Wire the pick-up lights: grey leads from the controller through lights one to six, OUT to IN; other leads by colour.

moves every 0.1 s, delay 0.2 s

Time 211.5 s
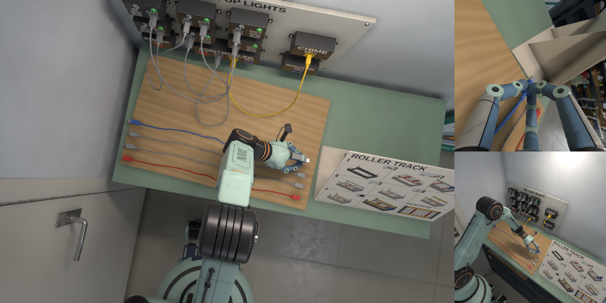C585 R563765266584554489515458410005t500487647i503502641m489510647e501659224

R493472507500482499500i498499499m511486492
R494481509501483498500t500511495m510486492
R496492511501482498500m511486492
R498501513501482499500t500512494m511485491
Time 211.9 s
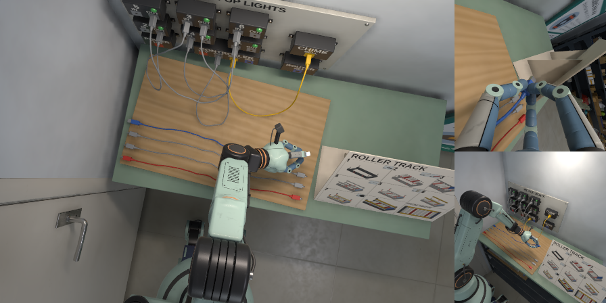C585 R560751269584553512538458418005t500486647i503502641m488509647e498647210

R500510516501482499500
R502516519501482499500
R503518523500482499500
R505516527500482499500
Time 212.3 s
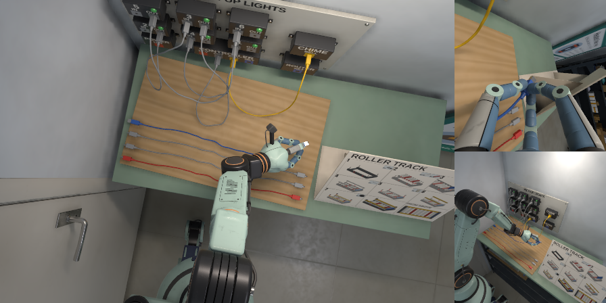C585 R559750276579550535558458430005t500486647i503502641m488509647e499645207

R506511531501482500500
R507507534502482500500
R509505535502482500500t500512494i499500499m510485491
R509504535501482499500
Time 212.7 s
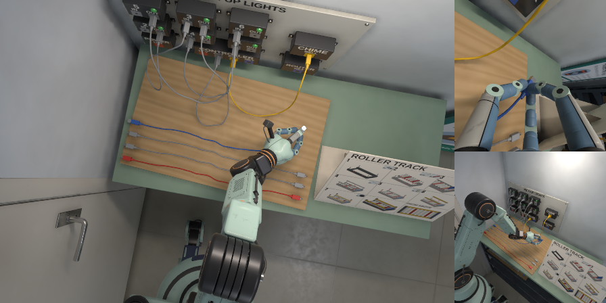C585 R560757288567550555574458448005t500486647i503502641m488508647e504650212

R509503535501482499500
R507502535502482500500t500513493i498500499m511484491
R504501535502482500500t500515492i497499498m514483489
R500500534501482500500i494496496m518489489
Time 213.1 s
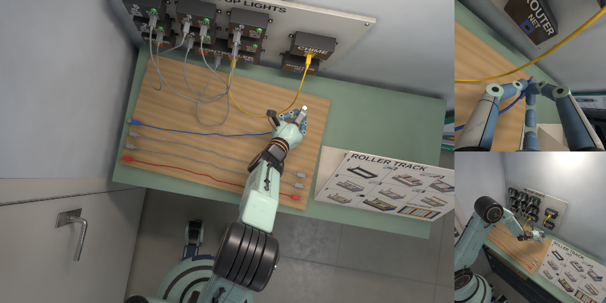C585 R562759304550548572585458469005t500486647i503502641m487508646e511655217

R497500530501484500500m519489489
R495499527502486500500t500515492i494496496
R494499521502488500500
R495500515501491500500
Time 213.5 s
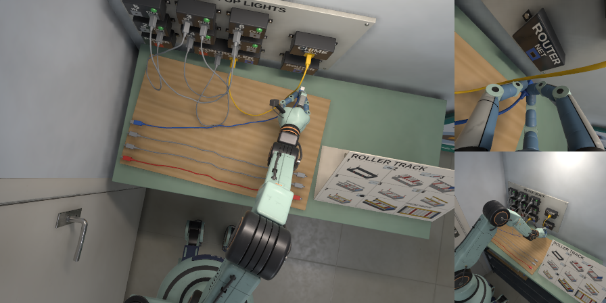C585 R562760318530547583591459491004t500487647i502502641m488509646e517660220

R498500509500495500500
Rt500514493i495497497m516487490
hold
hold
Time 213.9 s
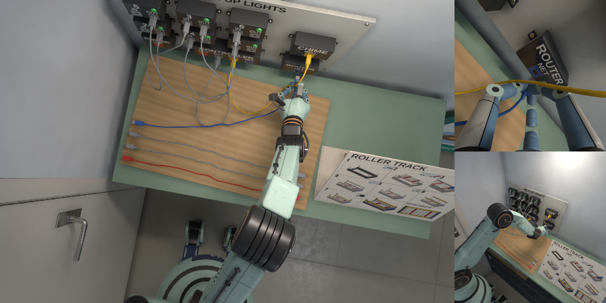C585 R559760325519546587591459502004t500487646i502502641m489510646e519664222

Rt500513493i496497497m515488490
Rt500512494i496497498m514488491
Ri497498498m513489491
Ri497498499m513489492
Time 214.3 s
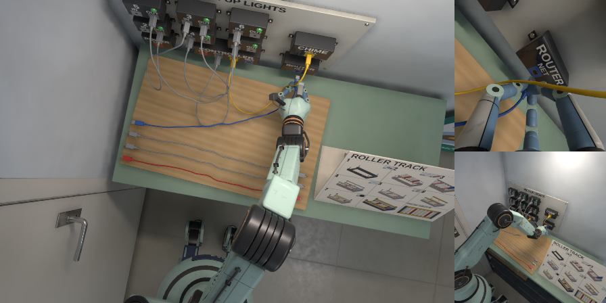C585 R559760325518547587591459503004t500487646i502502641m489510647e519664222

Rt500511495i498498499
Rm512489492
R499499501501500500500i498499499m511489493
R499499504502501502500t500510495i499499499m510490493
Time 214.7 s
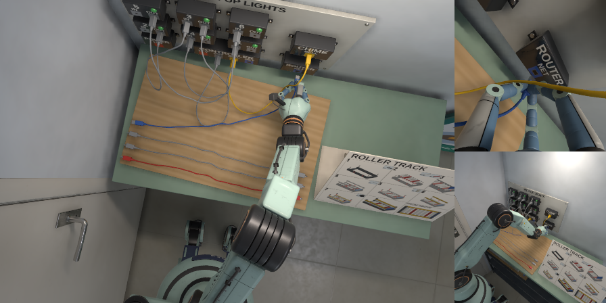C585 R559760325518546587591459503004t500487647i503502641m489510647e519664222

R499499507503501503500t500509496i500499500m510491494
R500499507503501503500i501500501m509491495
R500500506t500508496
R500500505m508491495
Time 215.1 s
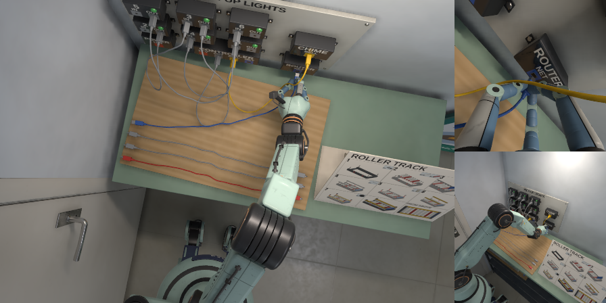C585 R559759327518544588592461501005t500487647i503502642m489510647e519665223

R500500504t500507497i501501501m507492496
R501500503i502501501m506492496
Rt500506497
Rt500506498i503502501m505493497
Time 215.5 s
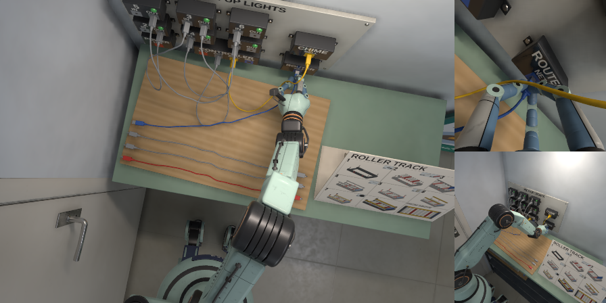C585 R559759329518544588593462500006t500487647i504502643m489511647e519666224

R500500502t500505498m504493497
Rt500506498m505493497
hold
Ri499499500
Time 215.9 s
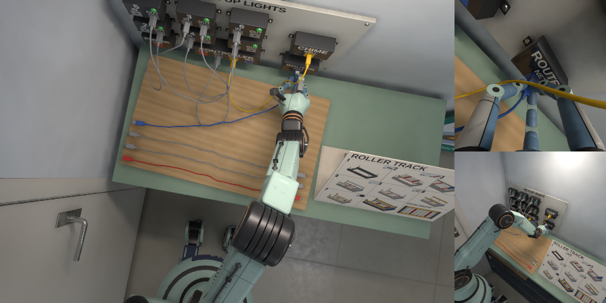C585 R559759329518544588593462500008t500486647i507504644m489510647e519666224

R501499502
R501499504499500501500i500500501
R502499505499499502500t500505498i501501501m504494498
R502500505i502501501
R501500505500500500500i502501501m503495498
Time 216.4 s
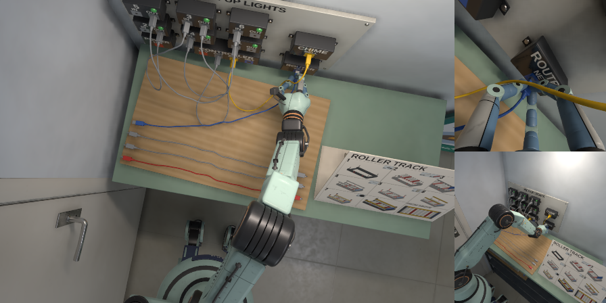C585 R559759330518544588593462500008t500486648i507504644m489510647e519666224

R501501505t500504498
R501501505i502501501
R501501506
R501500505
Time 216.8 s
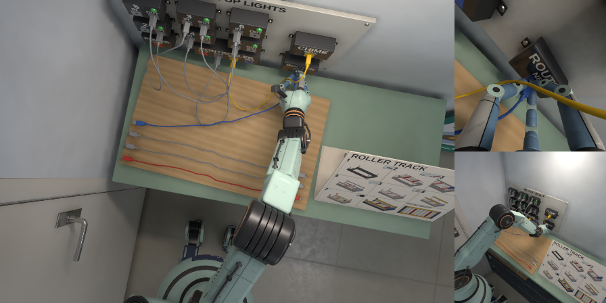C585 R560759332517545588593464501010t500486648i508505645m488510647e520667225

Rt500505498i499499499m504494498
Rt500506498i498499499m506494497
Ri497498499m506493497
Rt500507497
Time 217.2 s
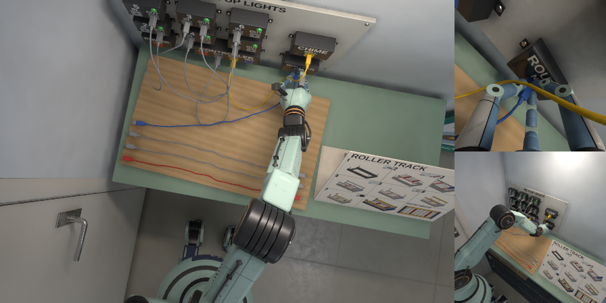C585 R560759333517545588593464501010t500486647i509505646m488510647e520667225

Rt500506497i499500499m505494497
R500500501t500505498i501501500m504494498
Ri502501501m504495498
R500499501i502501501m503495498
Rt500504498i502501501
R500500501
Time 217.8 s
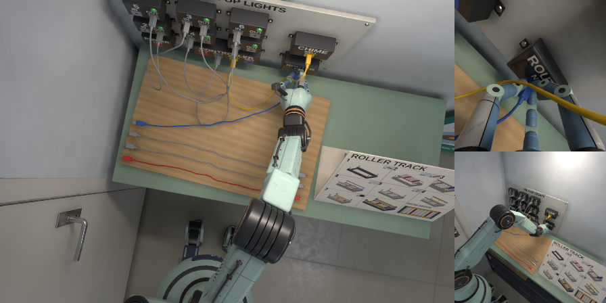C585 R560759333517545588593464501009t500486648i508505645m488510647e520667225

hold
Rt500504499i501501501m502496499
Rt500500499i504502501m499498499
Rt500495499i507504501m495500499
Rt500494499i508505501m494500499
Rt500494499i508505501
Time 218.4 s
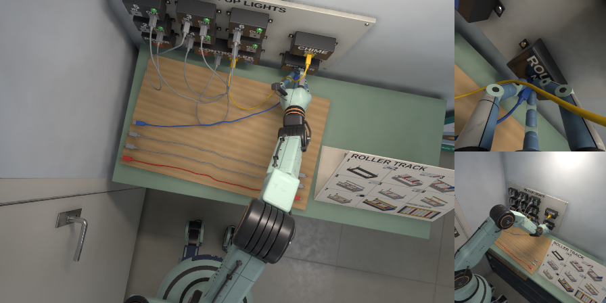C585 R560759333517545588593464501013t500485647i511506646m487510647e520667225

Rt500497500i509505502m497501500
Ri509505502
Ri509505502
Ri509505503
